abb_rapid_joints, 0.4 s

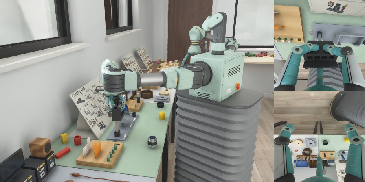R joints 113 71 -87 118 -124 139 88, 367 -369 318, 0 0 -100, 0 100 0, 142, tips 0 -82 147, 71 41 147, -71 41 147. L joints 96 65 -95 108 -119 110 -19, 438 360 178, -6 -4 -100, 90 -44 -3, 30, tips 0 21 143, 14 -2 142, -30 -15 147. Torso joints 433. Base. Camera -498 1171 670, 65 -70 -30, -73 -68 -2
T_ROB_R: MoveAbsJ [113.4,71.2,-86.6,118.3,-123.6,138.6,87.6], vmax, fine, tool0;
T_ROB_R: g_MoveTo 142.1;
T_ROB_R: Set_thumb [0.0,-81.8,146.7];
T_ROB_R: Set_index [70.7,40.8,146.7];
T_ROB_R: Set_middle [-70.8,40.7,146.7];
T_ROB_L: MoveAbsJ [96.1,65.1,-94.9,107.5,-119.0,110.0,-19.3], vmax, fine, tool0;
T_ROB_L: g_MoveTo 29.9;
T_ROB_L: Set_thumb [0.0,20.9,143.4];
T_ROB_L: Set_index [14.3,-2.2,141.9];
T_ROB_L: Set_middle [-30.1,-14.6,147.1];
Set_torso [433.3];
Set_base [0.0,0.0,0.0];

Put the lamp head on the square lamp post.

T_ROB_R: Set_index [70.7,40.7,146.8];
T_ROB_L: MoveAbsJ [95.5,65.3,-94.7,107.4,-118.6,109.4,-19.4], vmax, fine, tool0;
T_ROB_L: g_MoveTo 15.3;
T_ROB_L: Set_thumb [0.0,13.3,139.8];
T_ROB_L: Set_index [2.1,-5.7,137.8];
T_ROB_L: Set_middle [-6.9,1.4,136.1];
Set_base [0.0,-0.1,0.0];
